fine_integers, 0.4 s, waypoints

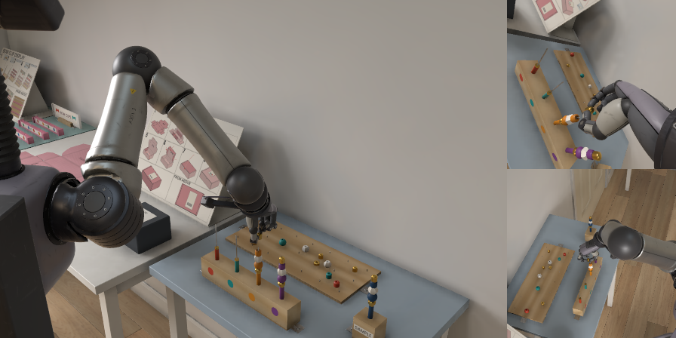R 327 -371 159, 0 0 -100, 97 -22 0, 3, tips 15 26 91, 15 47 92, 6 37 59, -8 34 52. Base. Camera -625 -527 764, 90 16 -41, 17 -99 -1
32715,-37071,15930,24541,19574,32,326,1456,2603,9070,1547,4719,9182,567,3659,5924,-813,3380,5249,0,0,0

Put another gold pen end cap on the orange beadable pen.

31595,-37142,16051,24561,19622,-11,11,1470,2825,8999,1579,4524,9097,562,3657,5912,-815,3381,5240,1,-3,-1
